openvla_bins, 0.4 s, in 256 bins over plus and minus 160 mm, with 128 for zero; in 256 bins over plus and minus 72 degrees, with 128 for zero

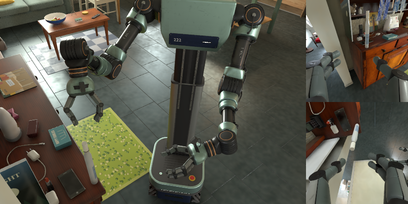R -229 58 845, 9 97 24, 91 -18 38, 54, tips 0 -36 145, 12 35 147, -12 35 147. L 56 228 921, -94 33 1, -18 -53 83, 79, tips 0 48 146, 12 -48 147, -12 -48 147. Camera 1889, 1 -76 -65

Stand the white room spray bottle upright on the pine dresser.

done
